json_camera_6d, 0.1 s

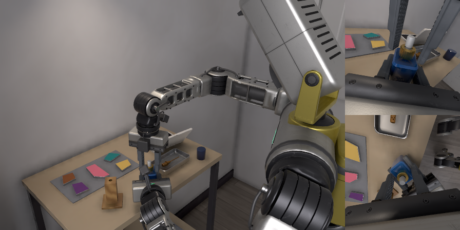R -72 159 924, 0 90 43, 95 14 -29, 42. L -74 193 954, -13 -27 95, 99 -5 13, 40. Base. Camera 627, 0 -90 -43
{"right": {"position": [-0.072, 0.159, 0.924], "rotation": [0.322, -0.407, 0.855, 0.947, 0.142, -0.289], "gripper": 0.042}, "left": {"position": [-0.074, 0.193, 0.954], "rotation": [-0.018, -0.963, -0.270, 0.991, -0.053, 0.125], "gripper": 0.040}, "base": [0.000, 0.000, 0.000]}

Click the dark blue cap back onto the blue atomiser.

{"right": {"position": [-0.072, 0.157, 0.923], "rotation": [0.323, -0.407, 0.854, 0.946, 0.143, -0.290], "gripper": 0.042}, "left": {"position": [-0.074, 0.193, 0.954], "rotation": [-0.018, -0.963, -0.269, 0.991, -0.053, 0.124], "gripper": 0.030}, "base": [0.000, 0.000, 0.000]}
